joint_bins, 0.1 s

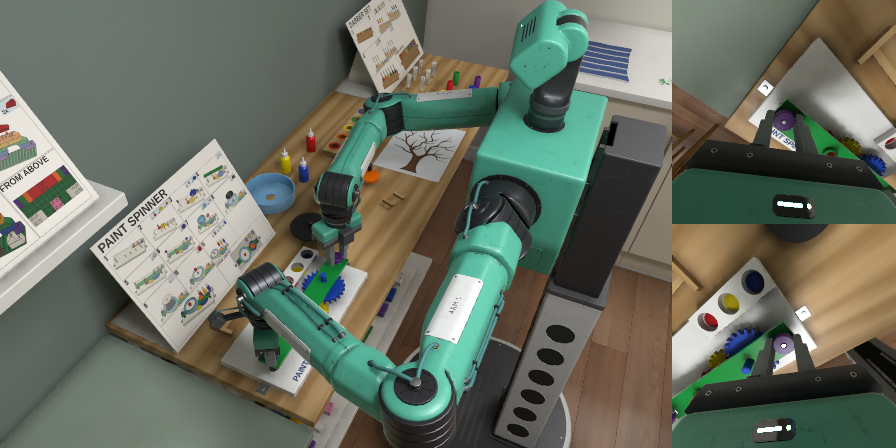R joints 78 -11 -86 90 -103 96 125, 414 215 74, 1 0 -100, -44 -90 0, 27. L joints 47 94 -56 117 88 -81 -124, 415 519 72, 0 0 -100, 51 -86 0, 28. Torso joints 680. Base. Camera 0 1052 1050, 33 -66 -68, -90 -44 0

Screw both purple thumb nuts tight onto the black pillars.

128 128 128 128 128 128 128 89 128 128 128 128 128 128 127 101 128 128 128 128
